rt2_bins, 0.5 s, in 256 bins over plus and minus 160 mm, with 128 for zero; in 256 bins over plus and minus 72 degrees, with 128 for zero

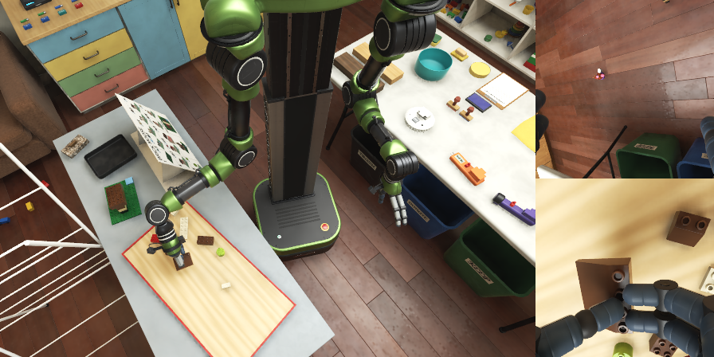R 346 -551 866, 11 2 -99, -97 -20 -11, 0, tips 0 -9 129, 12 7 130, -12 7 130. L 369 235 952, 55 3 -84, -83 -5 -55, 126, tips 0 75 145, 12 -74 147, -12 -73 147. Base. Camera 758 -260 2107, -47 7 -88, 20 98 -3

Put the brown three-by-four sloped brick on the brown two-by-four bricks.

0 129 129 128 128 128 128 255 128 128 128 128 128 128 128 128 128 129 129 127 128 128 128 0 128 128 128 128 128 128 128 128 128 95 114 128
